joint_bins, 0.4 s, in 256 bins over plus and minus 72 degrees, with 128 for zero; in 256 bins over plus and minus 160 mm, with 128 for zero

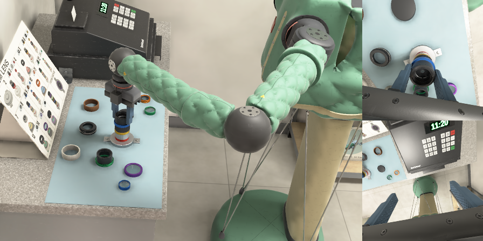R joints 125 38 -93 107 -58 99 -109, 637 -88 471, 0 0 -100, 0 -100 0, 110. L joints 101 68 -105 118 91 -84 -71, 661 381 97, 0 0 -100, -86 51 0, 45. Torso joints 727. Camera 501 1866 1214, -2 -80 -60, -100 -4 8

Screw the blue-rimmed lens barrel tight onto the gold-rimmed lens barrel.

128 128 128 128 128 128 128 255 127 128 129 128 128 128 46 94 129
